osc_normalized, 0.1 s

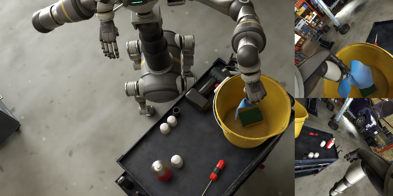R 429 -50 1424, 0 0 -100, 100 0 0, 81, tips 13 -10 103, 18 89 104, 3 90 105, -11 90 102, -24 88 86. L 641 432 1302, -10 -2 -100, -95 -31 10, 0, tips 12 -33 104, 19 -40 105, 3 -38 105, -10 -38 102, -23 -40 92. Camera 1120 253 2461, -40 -16 -90, 0 99 -17

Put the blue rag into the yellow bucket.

[0.000, 0.000, 0.000, 0.000, 0.000, 0.000, -1.00, 0.000, 0.000, 0.000, 0.000, 0.000, 0.000, 0.000, 0.000, 0.000, 0.000, 0.000, 0.000, 0.000, 0.000, 0.000, -0.007, 0.027, -0.142, -0.012, -0.005, 0.011, 1.00, 0.000, 0.000, 0.000, 0.000, 0.000, 0.000, 0.000, 0.000, 0.000, 0.000, 0.000, 0.000, 0.000, 0.000, 0.000]
